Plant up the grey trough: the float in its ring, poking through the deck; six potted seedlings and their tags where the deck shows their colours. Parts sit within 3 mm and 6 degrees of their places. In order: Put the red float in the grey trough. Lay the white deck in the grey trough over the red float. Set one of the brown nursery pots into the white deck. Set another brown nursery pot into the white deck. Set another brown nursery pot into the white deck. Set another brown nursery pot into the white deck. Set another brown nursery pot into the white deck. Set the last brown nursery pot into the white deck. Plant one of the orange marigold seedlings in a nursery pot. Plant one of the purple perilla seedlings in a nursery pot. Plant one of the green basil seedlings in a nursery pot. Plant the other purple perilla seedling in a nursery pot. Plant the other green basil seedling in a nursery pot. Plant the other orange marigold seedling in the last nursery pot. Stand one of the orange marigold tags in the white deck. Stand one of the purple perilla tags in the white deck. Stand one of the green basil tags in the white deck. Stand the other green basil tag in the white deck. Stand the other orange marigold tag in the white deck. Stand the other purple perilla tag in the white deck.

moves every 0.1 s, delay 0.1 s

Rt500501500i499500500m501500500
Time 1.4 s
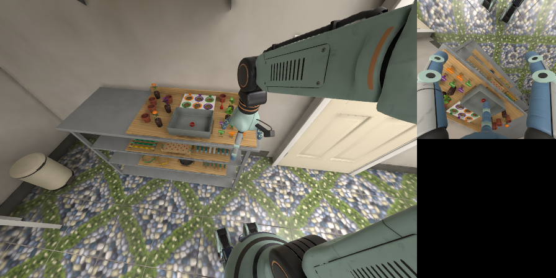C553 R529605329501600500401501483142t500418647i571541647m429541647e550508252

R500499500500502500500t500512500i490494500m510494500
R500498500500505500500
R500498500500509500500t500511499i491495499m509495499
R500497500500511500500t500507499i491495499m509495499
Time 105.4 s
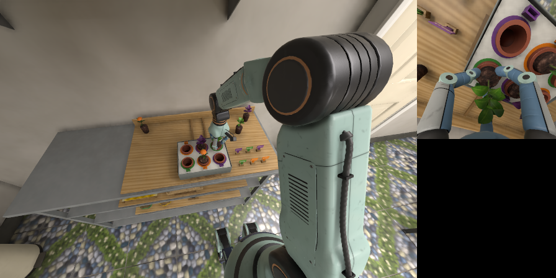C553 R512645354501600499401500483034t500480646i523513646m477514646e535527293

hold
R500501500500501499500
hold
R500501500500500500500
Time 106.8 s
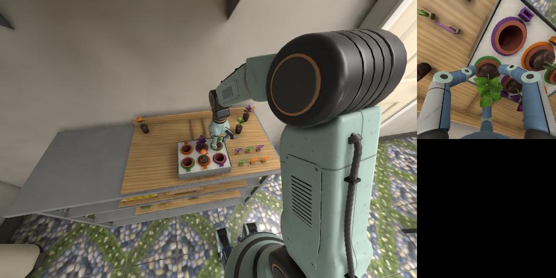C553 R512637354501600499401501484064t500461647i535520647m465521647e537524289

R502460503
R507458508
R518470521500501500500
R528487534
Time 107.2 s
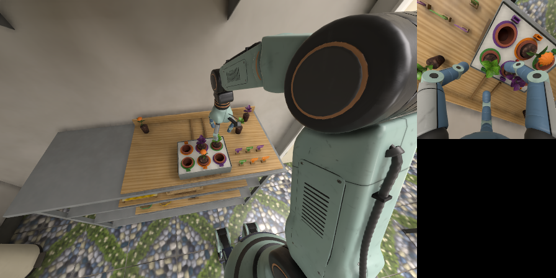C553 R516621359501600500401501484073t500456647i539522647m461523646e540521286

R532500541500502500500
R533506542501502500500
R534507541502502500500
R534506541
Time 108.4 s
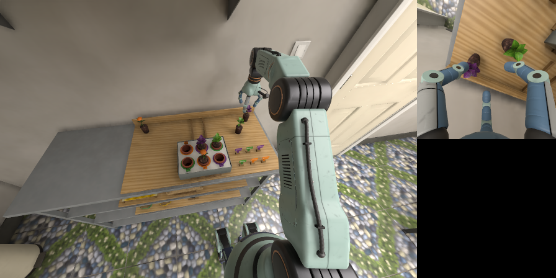C553 R557627409501600503400501491073t500456647i539522647m461522646e554558321

R513509517501501500500
R509511511
R504507505
R501502501
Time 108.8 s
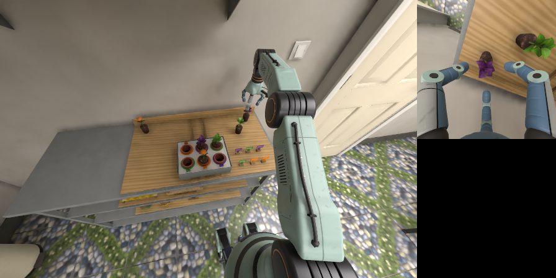C553 R561631414501600503400501492073t500456647i539522647m461522646e556568326

hold
hold
R500510502501500500500t500505500i495497500m504497500
R499520503502500501500
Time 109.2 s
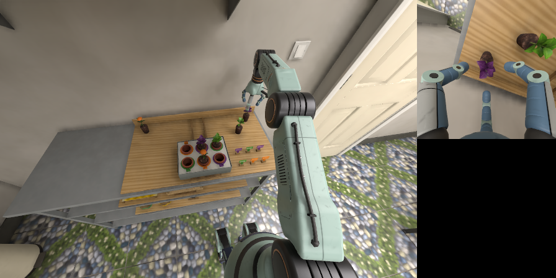C553 R561632415501600504400501492072t500456647i538522647m462522647e556568326

R499527502t500506500m504498500
R500531501501500500500t500506500i495497500m504498500
R500531500t500506500i495497500m504498500
R500527500t500506500i495497500m504498500
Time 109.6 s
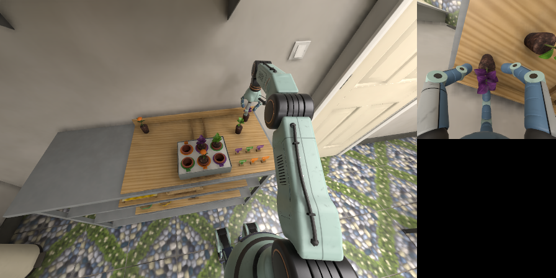C553 R561645415500600505400500492058t500464647i532518647m467519647e556570326

R500520500t500506500i495497500m504498500
R500515500t500506500i495497500m504498500
R500508499t500506500i495497500m504498500
Rt500506500i495497500m504497500
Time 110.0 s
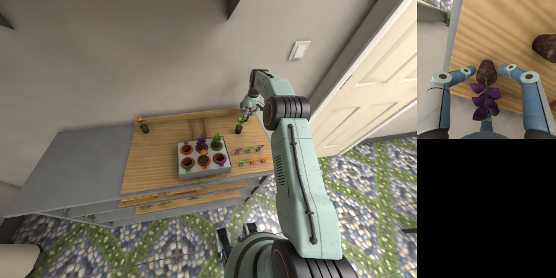C553 R561652415500600505400500492045t500471647i526515647m471517647e556572327

Rt500506500i495497500m504497500
R500500500t500506500i495497500m504497500
Rt500501499i499499499m504498500
Rt500500499m504498500
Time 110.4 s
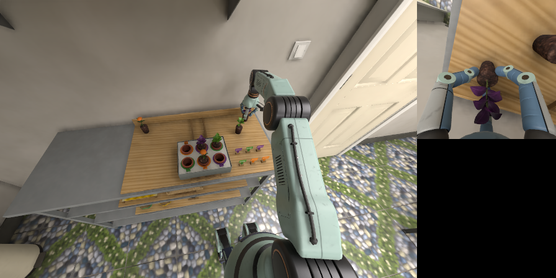C553 R561652415500600506400500492037t500476647i523514647m475514647e556572327

Rt500505498i495497498m502499499
Rt500510497i490494496m506497497
Rt500511496i487493495m509495496
Rt500510497
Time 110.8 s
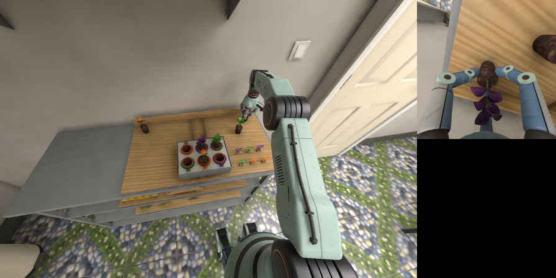C553 R561652415500600506400500492035t500477647i522514647m476514646e556572327

R500498500t500509497i489492496
R500490500
R499479500
R498468497
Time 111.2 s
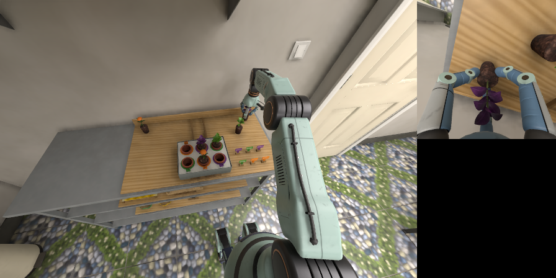C553 R560648415500600506400500492035t500478647i522514647m476514646e556570326

R496460494
R493455487500499500500
R488453479499498500500
R483458470499498500500i489491495m510494496
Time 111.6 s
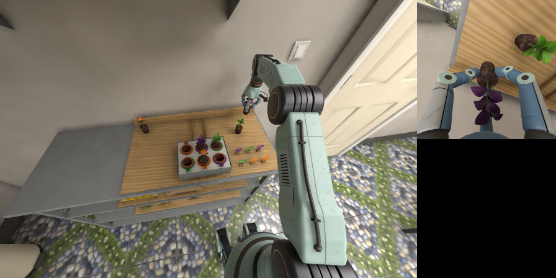C553 R557629409500600506400500491035t500478647i522514647m476514646e554555320

R479467463500498500500t500510496i487490494m512493495
R475475457500497500500t500511495i486490493m513492494
R473484453499497500500t500512495i485490493m514492495
R472492451499497500500
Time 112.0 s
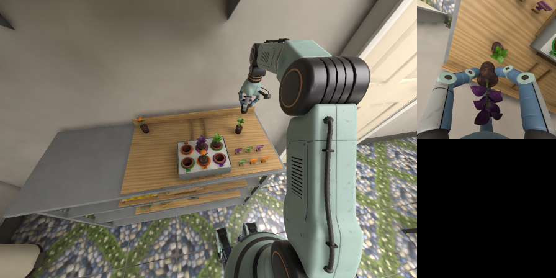C553 R547618391500600506401501487034t500478647i522513647m476514646e549534304

R472497451499497500500
R471501451499497501500
R471504451499497501500
R473505452498497500500
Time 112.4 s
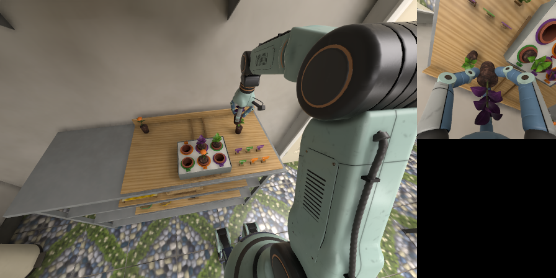C553 R535618370499600507402500482034t500478647i522513647m477514646e546521287

R473505452499497500500
R472505453499497500500
R472506452499497500500
R475510457
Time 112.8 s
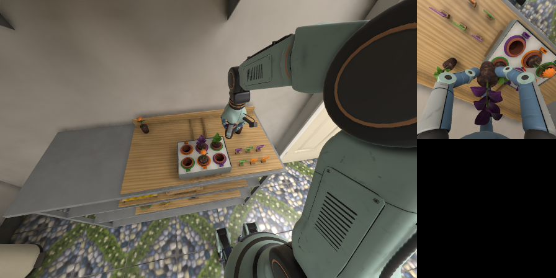C553 R523621349500600506402501478034t500478647i522513647m477514646e544515273

R479515463499498501500
R485519473
R490522482
R494521490499499500500
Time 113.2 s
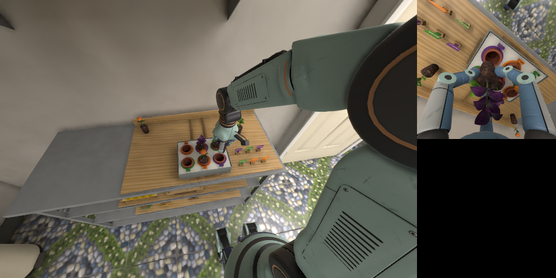C553 R515629336499600506403500476034t500478647i522513647m477514646e543513270

R497517495t500511496i487490494m512493495
R499510498t500510497i488491495m510494496
Rt500508497i489492495m509494496
hold
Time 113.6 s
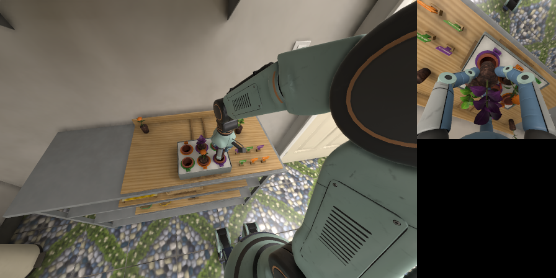C553 R515633335499600505403500475034t500477647i522513647m476514646e542514272

hold
R500508501t500509496
R501518501
R501523500500501501500
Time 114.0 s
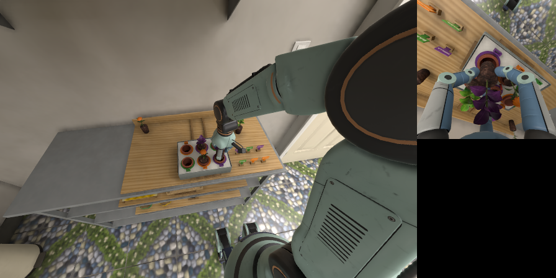C553 R515637335499600505403500475034t500477647i522513647m476513646e541515274

R500521500
R500517499500500500500t500510496i488492495m510494496
R500513499t500509497i489492496m509495497
R500507500
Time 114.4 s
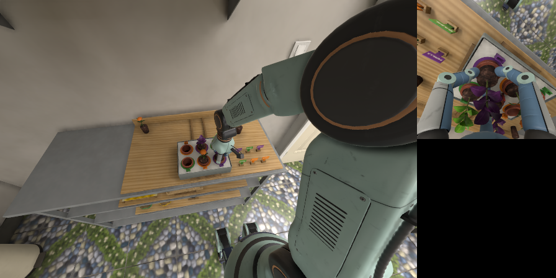C553 R515645335498600505403499476034t500477647i522513647m476513646e539518279

hold
Rt500511496i489492495m511494495
Rt500512496i487491495m512493495
Rt500509497i490493496m510494496
Rt500503499i496498499m503498499
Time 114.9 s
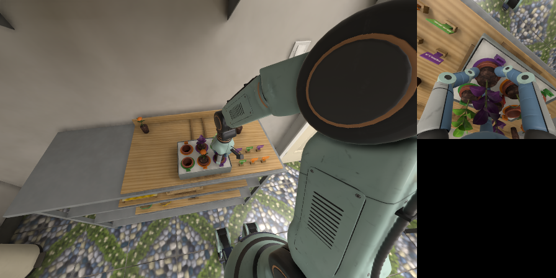C553 R515645335498600505403499476034t500477647i522513646m476513646e539518280

R500501500t500499500i501501500m499501500
R500500500t500497500i503502500m497502500
R500498500t500495499i505503500m496503500
R500491500t500481499i515509500m485509500
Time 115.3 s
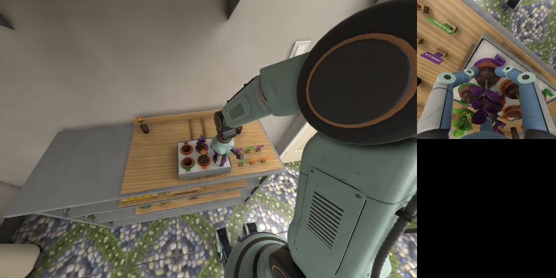C553 R515645335498600505403499476039t500474647i523514646m474514646e539518279

R500483500t500480499i516509500
R500474500t500486500i512507500m491506500
R500467501
R501461503i502501500
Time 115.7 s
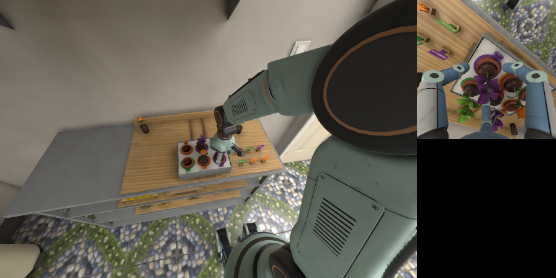C553 R515636335498600505403499476073t500455647i538522647m461522646e542514272

R504459507
R512470521499502500500
R520486536499503500500
R524500544499504500500
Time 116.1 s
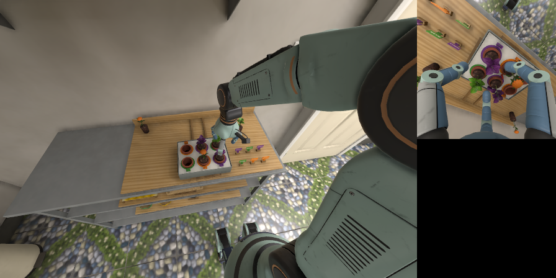C553 R519621342498600505403499478074t500455647i539523646m462522646e544514272

R525506544499504499500
R526508544499504499500
R525508544499504499500
R525508544499504499500
